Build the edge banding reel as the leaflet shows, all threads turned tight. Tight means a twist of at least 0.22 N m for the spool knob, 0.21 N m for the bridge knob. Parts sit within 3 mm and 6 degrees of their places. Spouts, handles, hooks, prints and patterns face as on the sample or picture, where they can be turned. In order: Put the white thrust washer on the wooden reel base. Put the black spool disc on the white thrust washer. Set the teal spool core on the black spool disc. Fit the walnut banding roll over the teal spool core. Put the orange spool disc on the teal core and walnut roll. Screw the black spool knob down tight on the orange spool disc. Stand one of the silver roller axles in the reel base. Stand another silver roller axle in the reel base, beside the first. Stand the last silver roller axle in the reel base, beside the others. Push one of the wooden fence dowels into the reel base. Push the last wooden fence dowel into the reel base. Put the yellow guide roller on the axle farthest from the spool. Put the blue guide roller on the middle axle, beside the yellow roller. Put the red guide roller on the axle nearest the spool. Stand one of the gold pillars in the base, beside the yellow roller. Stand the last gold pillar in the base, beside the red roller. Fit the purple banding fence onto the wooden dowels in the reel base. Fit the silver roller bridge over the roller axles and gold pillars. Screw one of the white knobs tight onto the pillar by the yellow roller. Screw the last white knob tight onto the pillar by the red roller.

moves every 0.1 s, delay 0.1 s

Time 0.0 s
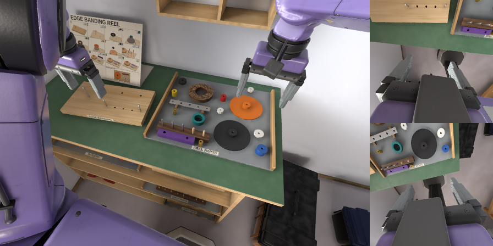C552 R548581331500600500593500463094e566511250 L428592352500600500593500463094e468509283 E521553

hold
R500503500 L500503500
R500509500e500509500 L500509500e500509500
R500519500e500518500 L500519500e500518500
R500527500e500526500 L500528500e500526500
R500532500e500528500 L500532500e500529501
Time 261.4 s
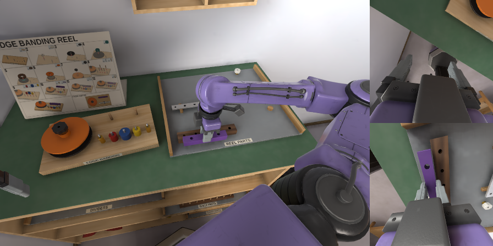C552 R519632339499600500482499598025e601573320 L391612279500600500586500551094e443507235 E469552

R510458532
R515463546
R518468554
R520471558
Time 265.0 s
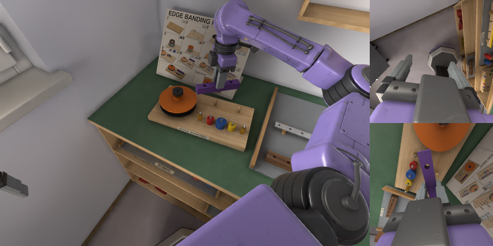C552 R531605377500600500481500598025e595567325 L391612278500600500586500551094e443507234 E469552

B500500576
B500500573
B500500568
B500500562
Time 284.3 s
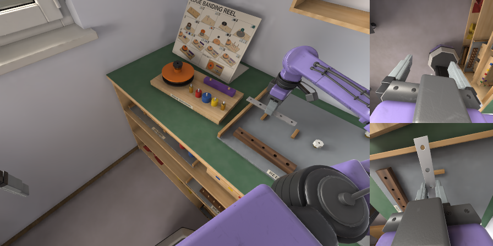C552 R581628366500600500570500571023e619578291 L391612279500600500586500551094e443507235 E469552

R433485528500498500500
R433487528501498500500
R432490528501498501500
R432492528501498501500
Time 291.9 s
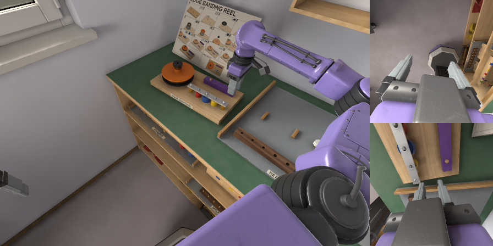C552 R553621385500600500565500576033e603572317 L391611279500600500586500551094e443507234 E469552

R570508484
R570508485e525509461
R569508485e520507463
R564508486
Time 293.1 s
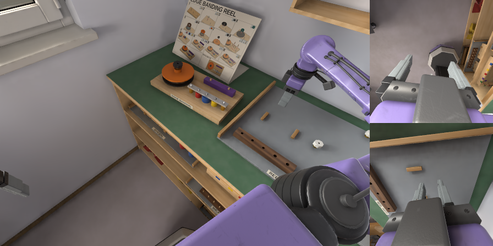C552 R599626374500600500565500576033e618579293 L392612279500600500586500551094e443507235 E469552

B500500495
B500500481
R501500499 B500500463
L501499501 B500500453
R503501499 L502499501 B500500457
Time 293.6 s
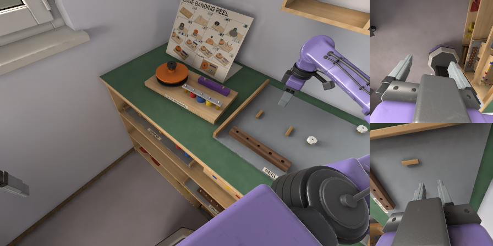C552 R600626374500600500565500576033e619578293 L392612279500600500586500551094e443507235 E469552

B500500471
R499499500
R497498500 L497501498
R497499501 L498501499
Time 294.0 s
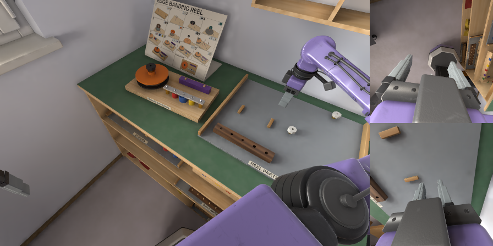C552 R600627374500600500565500576033e618579292 L391612279500600500586500551094e442507235 E469552

hold
hold
hold
hold
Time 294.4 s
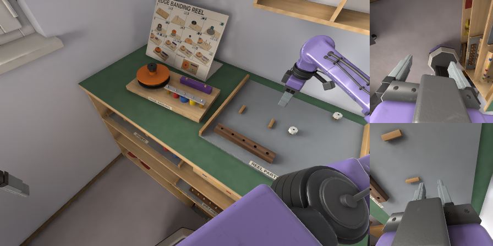C552 R599627374500600500565500576033e618578293 L391612279500600500586500551094e443507235 E469552

hold
hold
hold
hold
R505500490
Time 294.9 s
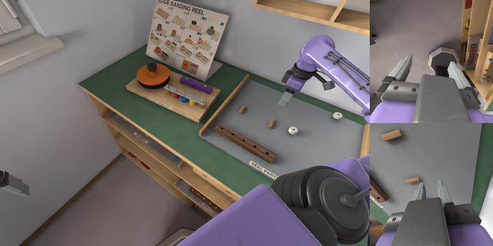C552 R599627374500600500565500576033e618578293 L391612279500600500586500551094e443507235 E469552

R512500479
R523500465
R533499454
R543499450
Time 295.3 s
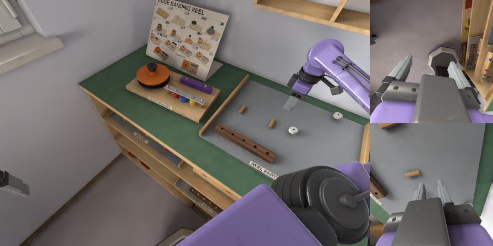C552 R604627367500600500565500576033e620580287 L392612279500600500586500551094e443507235 E469552

R549499451
R555500456
R559500463e499512464
R559501471
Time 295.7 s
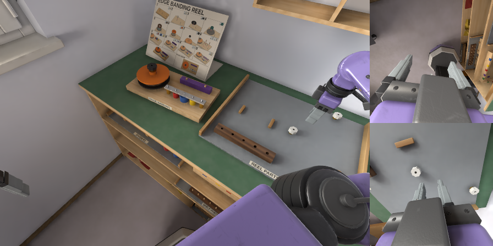C552 R620626352500600501565500576033e622583270 L391612279500600500586500551094e443507235 E469552

R554501479
R542501486
R529500491
R516499495
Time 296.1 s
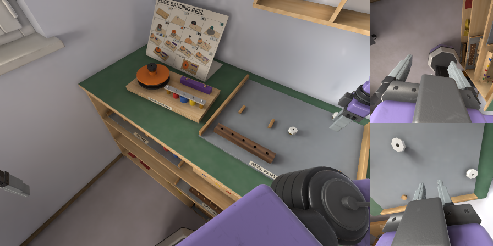C552 R636627344500600500565500576033e621586263 L391612279500600500586500551094e443507235 E469552

hold
hold
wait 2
B500500501
B500500509
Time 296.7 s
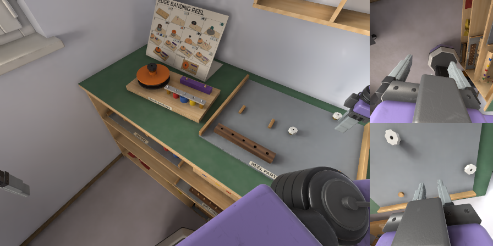C552 R639627343500600500565500576033e621586263 L391612279500600500586500551094e443507235 E469552

B500500525
R499500501 L499500499 B500500543
B500500556
R498499501 B500500564
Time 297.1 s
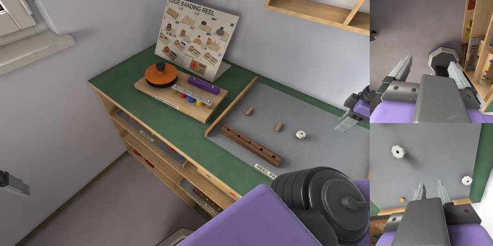C552 R639627344500600500565500576033e621586263 L391612279500600500586500551094e442507235 E469552

R498500501 L499500499 B500500566
B500500562
B500500553
B500500541
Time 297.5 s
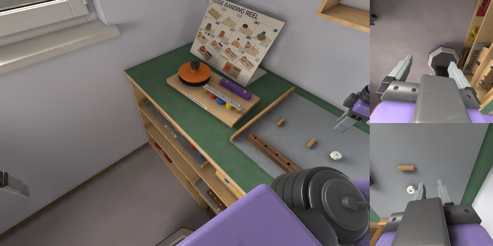C552 R639627344500600500565500576033e621586263 L391612279500600500586500551094e443507235 E469552

R501500499 B500500524
L501500501 B497500508
R503500498 B487500500
B476500498
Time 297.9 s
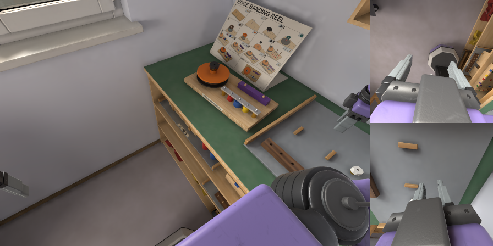C552 R639627344500600500565500576033e622586263 L391612278500600500586500551094e443507234 E469552

B472500499
B480500499
hold
hold
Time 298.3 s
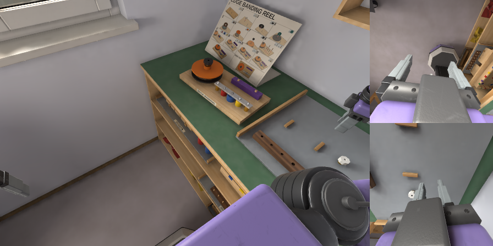C551 R639627344500600500565500576033e620587265 L391612279500600501586500551094e442507237 E469552

hold
hold
hold
hold
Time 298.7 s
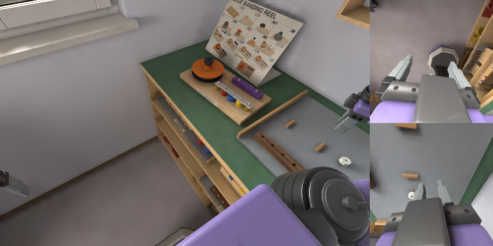C552 R640627343500600500565500576033e621586262 L392612279500600500586500551094e443507234 E469552

hold
hold
hold
hold
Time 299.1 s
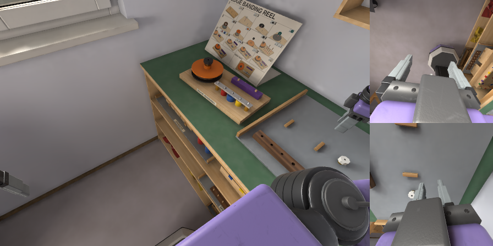C552 R640627343500600500565500576033e621586263 L391612279500600500586500551094e443507234 E469552

hold
hold
hold
E491498
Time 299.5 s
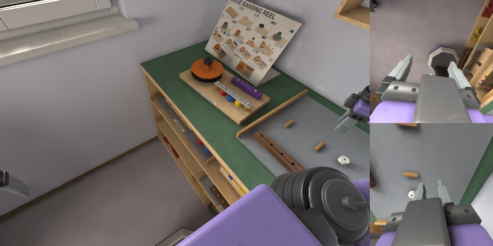C552 R639627344500600500565500576033e621586263 L391612279500600500586500551094e443507235 E469552

E467492
E434485
E405479
E391476
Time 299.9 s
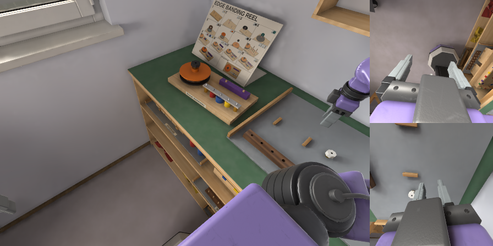C550 R626627359500600500556500583033e617587276 L387613266500600500580500561094e443508228 E462551

E396477
E421482
hold
hold
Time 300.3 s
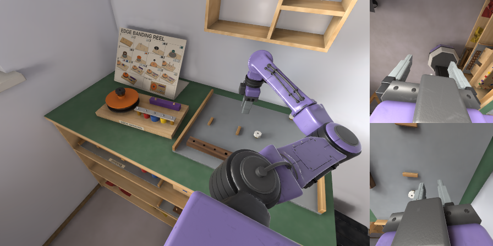C545 R561629399500600500515500599033e587589321 L383614214500600500547500589094e450510203 E437545

hold
hold
hold
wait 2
R505500490
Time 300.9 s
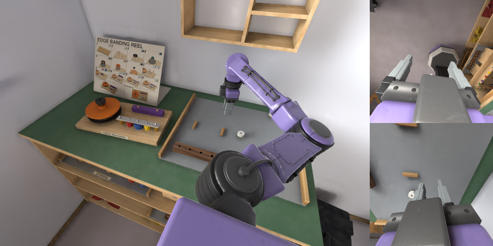C544 R549629403500600500508500600033e581589327 L385615206500600500540500592094e452510200 E433544

R511500481
R524500473
R534499472
R542499482e511507473
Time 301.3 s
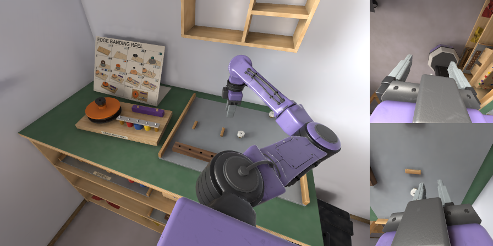C544 R552630398500600500508500600033e583589322 L385615206500600500540500592094e452510200 E433544

R543500495e505508484
R537500504e500508496
R526500507e499504500
R515500505
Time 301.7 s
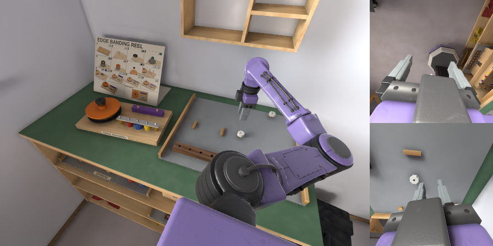C544 R565629394500600500509500600033e586592315 L385615206500600500540500592094e452510200 E433544

hold
hold
hold
hold
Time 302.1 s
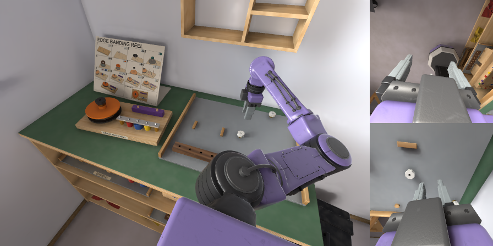C544 R569629396500600500509500600033e586592315 L385615206500600500540500592094e452510200 E433544

B496500500
R500500500 B486500500
B475500500
B473500500
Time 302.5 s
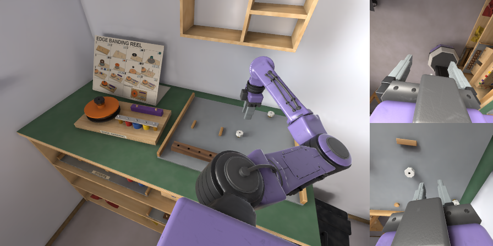C544 R569629395501600500508500600033e586592315 L385615206500600500540500592094e452510200 E433544

B483500500
hold
hold
hold
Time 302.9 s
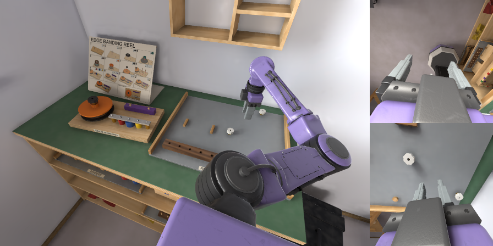C544 R568629396500600500508500600033e585592316 L384614206499600500540500592094e451510200 E433544

hold
hold
hold
hold
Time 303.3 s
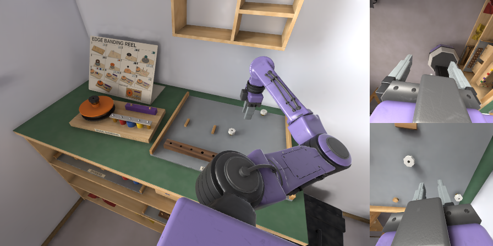C544 R569629396500600500508500600033e585592316 L384614206500600500540500592094e451510200 E433544

hold
hold
hold
hold
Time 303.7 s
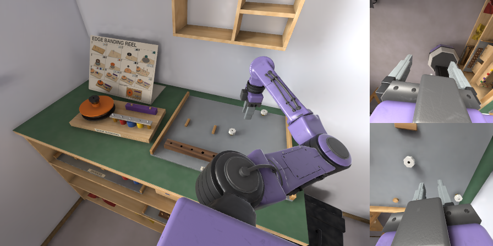C544 R569629396500600500509500600033e586592315 L385615206500600500540500592094e452510200 E433544

hold
hold
hold
hold
R491500495
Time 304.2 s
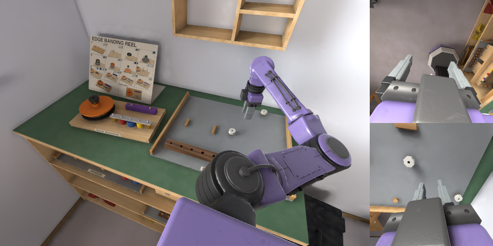C544 R569629396500600500509500600033e586592315 L385615206500600500540500592094e452510200 E433544

R479500492
R465500493
R456500498
R457499511e491495523
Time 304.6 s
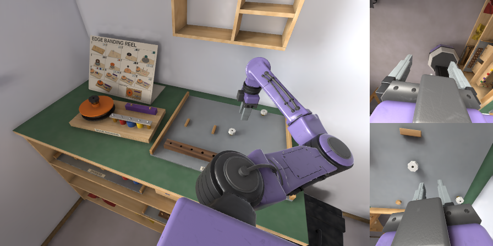C544 R563629394500600500509500600033e586591315 L385615206500600500540500592094e452510200 E433544

R463500523
R474500526
R483500522
R492499513
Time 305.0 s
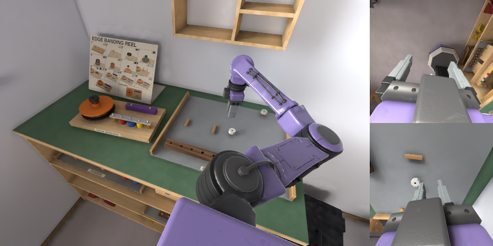C544 R551629399500600500508500600033e583589323 L385615206500600500540500592094e452510200 E433544

hold
R499499502
hold
hold
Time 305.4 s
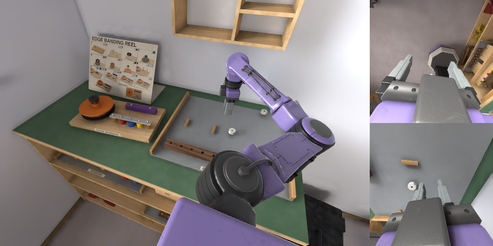C544 R549629403500600500509500600033e581589327 L385615206500600500540500592094e452510200 E433544

hold
B500500496
B500500483
B500500466
R502501500 B500500450
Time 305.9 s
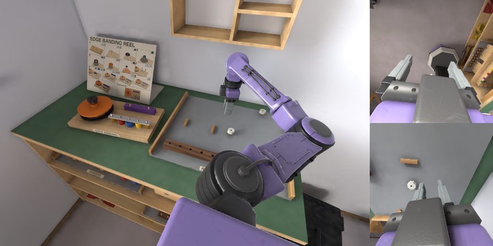C544 R549629403500600500508500600033e581589327 L385615206500600500540500592094e452510200 E433544

R503501500 L501499502 B500500439
B500500434
L500500501 B500500435
B500500442
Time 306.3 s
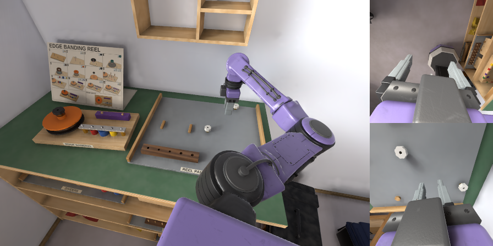C544 R549629403500600500508500600033e581589326 L385614206500600500540500592094e452510200 E433544

B500500453
B500500468
L500500499 B500500486
R497499500 L500500498
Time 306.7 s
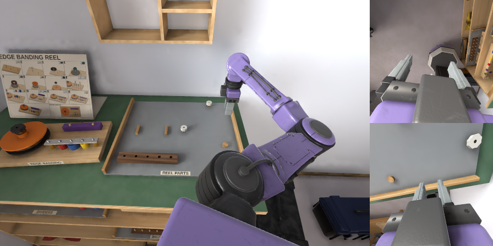C544 R549629403500600500509500600033e581589326 L385614206500600500540500592094e452510200 E433544

hold
hold
R500500500
L500500500
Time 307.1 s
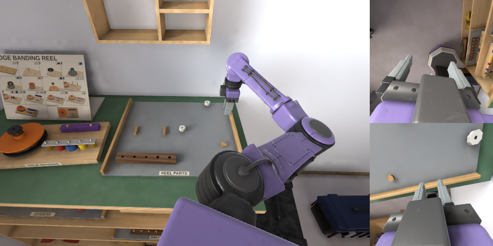C544 R549629403500600500509500600033e581588327 L385615206500600500540500592094e452510200 E433544

hold
hold
hold
hold
hold
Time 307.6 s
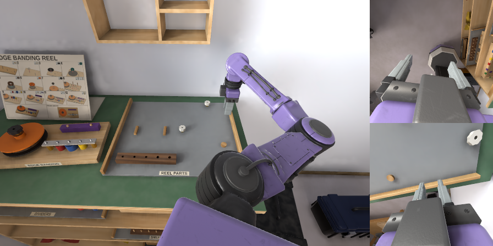C544 R549629403500600500508500600033e581588327 L385615206500600500540500592094e452510200 E433544

R493500501
R484500502
R471500504
R462500506 L500500500
R460500506
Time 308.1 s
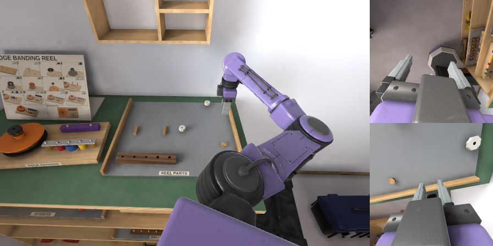C544 R545629404500600500508500600033e580588329 L385615206500600500540500592094e452510200 E433544

R464499505
R472499504
R481499503
R489500502
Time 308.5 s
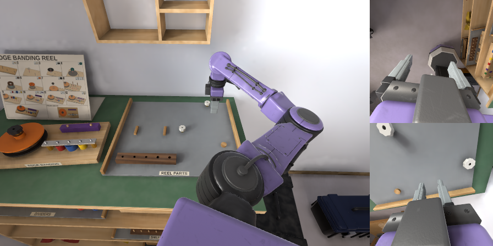C544 R533629405500600500509500600033e576585334 L385615206500600500540500592094e452510200 E433544

hold
hold
hold
B500500499
B500500489
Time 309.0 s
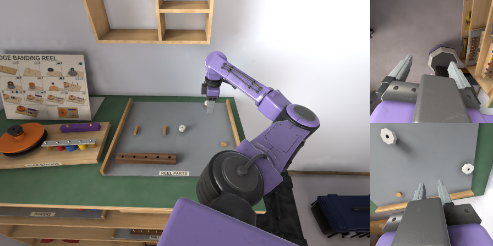C544 R530629406500600500509500600033e575585336 L385615206500600500540500592094e452510200 E433544

B500500472
R502500500 B500500457
L501499502 B500500454
R502500500 B500500463
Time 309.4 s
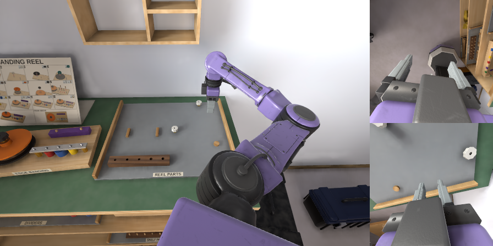C544 R530629406500600500508500600033e575585336 L385615206500600500540500592094e453510200 E433544

L500500500 B500500482
R497499499 L499501498
R497499499
hold
